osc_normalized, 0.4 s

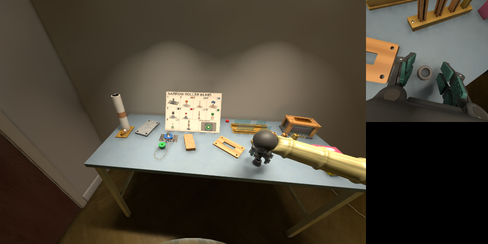R 512 -533 67, 29 -48 -83, -86 -52 -1, 61. Head -11 34. Camera 137 -18 607, 81 -16 -56, -19 -98 0

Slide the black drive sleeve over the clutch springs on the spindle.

[0.011, -0.020, -0.074, -0.012, 0.003, 0.000, -0.09, 0.000, 0.000]
